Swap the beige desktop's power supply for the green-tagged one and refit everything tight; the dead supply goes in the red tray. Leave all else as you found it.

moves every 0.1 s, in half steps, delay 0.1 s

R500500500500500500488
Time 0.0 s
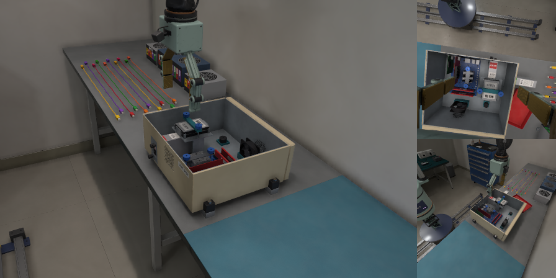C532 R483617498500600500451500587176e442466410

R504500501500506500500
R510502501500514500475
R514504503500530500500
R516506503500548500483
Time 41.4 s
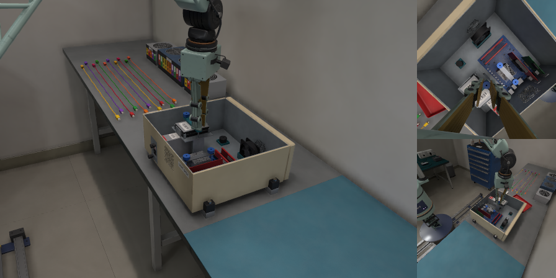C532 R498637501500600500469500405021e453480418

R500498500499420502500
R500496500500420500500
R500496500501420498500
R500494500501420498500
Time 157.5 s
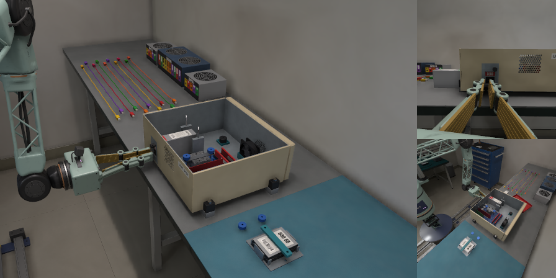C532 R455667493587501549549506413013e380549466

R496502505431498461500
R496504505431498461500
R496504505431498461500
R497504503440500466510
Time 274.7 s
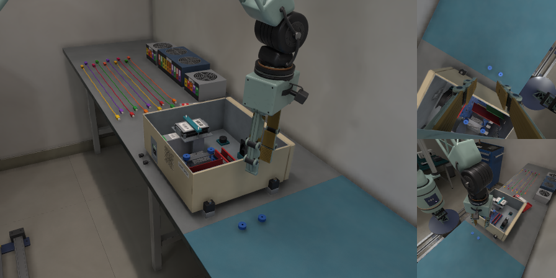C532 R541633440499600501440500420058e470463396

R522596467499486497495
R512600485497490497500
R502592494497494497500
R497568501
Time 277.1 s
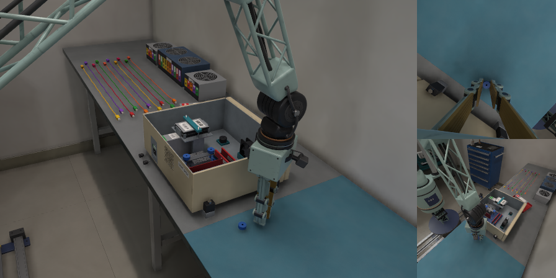C532 R545671433500600500449500414022e491487403

hold
R500500500500500500492
hold
hold
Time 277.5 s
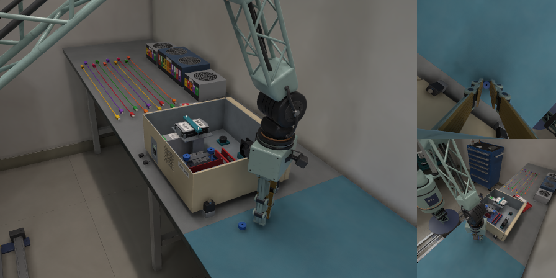C532 R545671433500600500449500414021e491487403

R500488500
R500470500
R500438500500498500500
R500414500500494500500
R498396499499486502500
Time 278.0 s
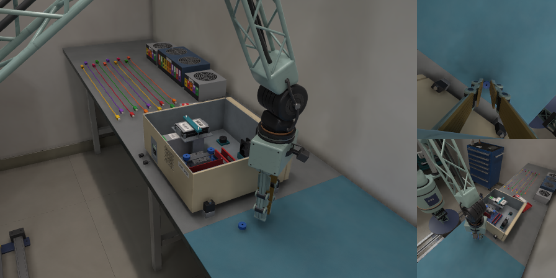C532 R546665433500600500449500414021e488482401

R499390504499478502500
R493390514499468502500
R484396528499458502500
R468414550497452501500
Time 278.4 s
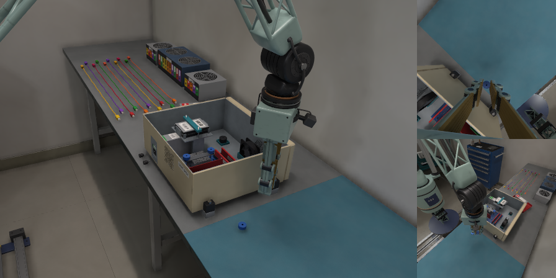C532 R545642434501600501464501407021e476468395

R452438570497450501500
R442466588499452502500
R438486593501456503500
R437498594501460503500
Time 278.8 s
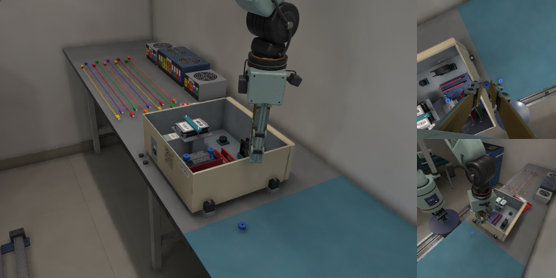C532 R535627448501600499499499400021e465461400

R436500596501460503500
R436502598502460501500
R434502596504462501500
R434500596504462501500
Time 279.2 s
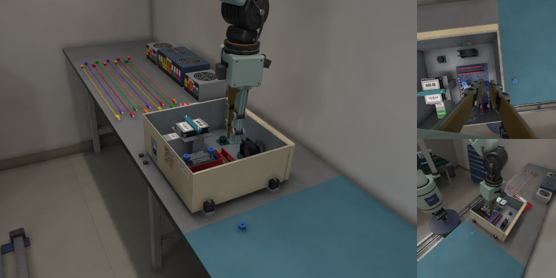C532 R522627469501600498529498404021e457463412

R437500594503462503500
R437502594503462503500
R437502594503462503500
R434500596502464501500
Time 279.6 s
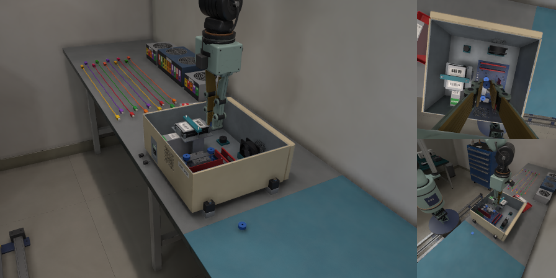C532 R508627489500600499555499416021e449465423

R434500596502468501500
R438502593504476501500
R442506586504484501500
R454516571504492501500
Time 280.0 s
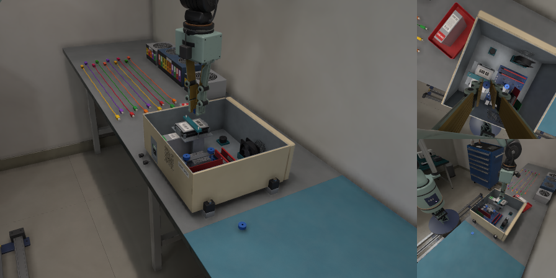C532 R494627509501600498573498431021e442469434

R468528550
R485536524
R495532507504500501500
R503518499
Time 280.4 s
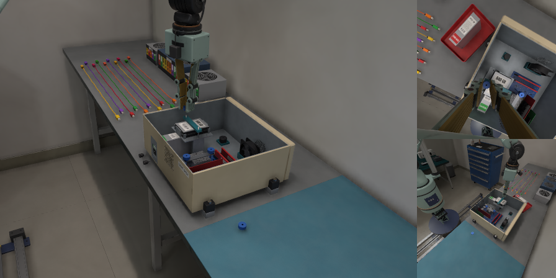C532 R487632521501600499575499434021e439475442

hold
hold
hold
R501506498
